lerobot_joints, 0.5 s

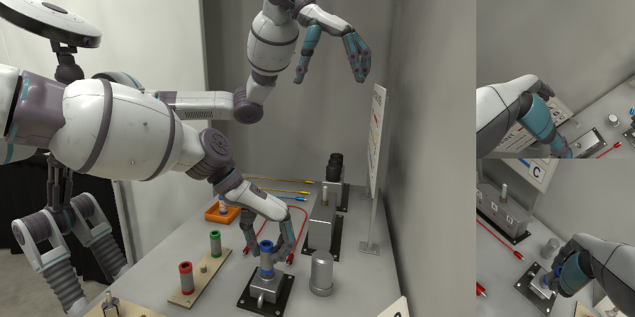R joints 132 33 -120 109 -122 51 -103, 747 -25 973, 0 0 -100, 97 26 0, 20, tips 22 38 153, 29 78 154, 6 77 155. L joints 108 32 -39 90 51 -109 35, 819 204 1333, 0 0 -100, -100 0 0, 119, tips 22 14 152, 30 -130 154, 6 -130 154. Torso joints 463. Base. Camera 940 -489 1334, -46 84 -29, 88 47 -4
{"right_j1.pos": 131.8, "right_j2.pos": 32.8, "right_j3.pos": -120.2, "right_j4.pos": 108.8, "right_j5.pos": -122.3, "right_j6.pos": 50.8, "right_j7.pos": -102.7, "right_grip.pos": 16, "right_thumb_x.pos": 22.0, "right_thumb_y.pos": 37.5, "right_thumb_z.pos": 153.0, "right_index_x.pos": 29.4, "right_index_y.pos": 78.1, "right_index_z.pos": 154.0, "right_middle_x.pos": 5.8, "right_middle_y.pos": 76.9, "right_middle_z.pos": 154.7, "left_j1.pos": 107.5, "left_j2.pos": 31.8, "left_j3.pos": -39.3, "left_j4.pos": 90.2, "left_j5.pos": 51.2, "left_j6.pos": -108.8, "left_j7.pos": 34.6, "left_grip.pos": 100, "left_thumb_x.pos": 21.5, "left_thumb_y.pos": 13.6, "left_thumb_z.pos": 151.9, "left_index_x.pos": 29.9, "left_index_y.pos": -129.6, "left_index_z.pos": 153.6, "left_middle_x.pos": 5.8, "left_middle_y.pos": -130.2, "left_middle_z.pos": 154.5, "t1.pos": 462.6, "forward.pos": 0.0, "left.pos": 0.0, "turn_left.pos": 0.0}

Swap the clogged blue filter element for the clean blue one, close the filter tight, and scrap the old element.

{"right_j1.pos": 130.6, "right_j2.pos": 32.7, "right_j3.pos": -120.4, "right_j4.pos": 108.5, "right_j5.pos": -123.8, "right_j6.pos": 50.5, "right_j7.pos": -101.9, "right_grip.pos": 3, "right_thumb_x.pos": 22.0, "right_thumb_y.pos": 53.5, "right_thumb_z.pos": 148.0, "right_index_x.pos": 29.4, "right_index_y.pos": 69.1, "right_index_z.pos": 151.0, "right_middle_x.pos": 6.3, "right_middle_y.pos": 70.2, "right_middle_z.pos": 152.0, "left_j1.pos": 107.5, "left_j2.pos": 31.8, "left_j3.pos": -39.3, "left_j4.pos": 90.1, "left_j5.pos": 51.2, "left_j6.pos": -108.8, "left_j7.pos": 34.6, "left_grip.pos": 100, "left_thumb_x.pos": 21.5, "left_thumb_y.pos": 13.6, "left_thumb_z.pos": 151.9, "left_index_x.pos": 29.9, "left_index_y.pos": -129.6, "left_index_z.pos": 153.6, "left_middle_x.pos": 5.8, "left_middle_y.pos": -130.1, "left_middle_z.pos": 154.5, "t1.pos": 462.6, "forward.pos": 0.0, "left.pos": -0.1, "turn_left.pos": 0.0}
